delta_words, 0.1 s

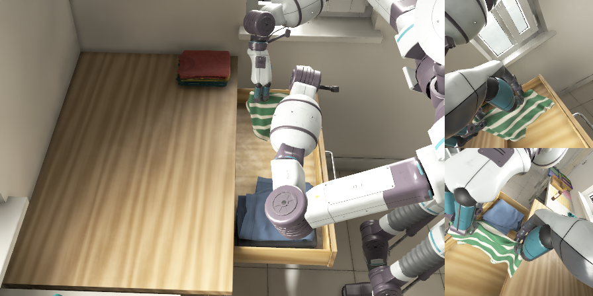R 148 1283 1429, 0 99 12, -4 12 -99, 0, tips 23 51 151, 31 72 154, 5 71 153. L 289 1282 1425, 1 98 18, -3 18 -98, 0, tips 24 -53 151, 31 -71 155, 6 -68 153. Base. Camera 1618, 1 74 67, 100 -1 0

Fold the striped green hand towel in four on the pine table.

R up 12 near 42 tipnear 2t502525489i498482493m501492497 L up 11 near 42 tipnear 3t502476489i498521491m500506497 B500500500
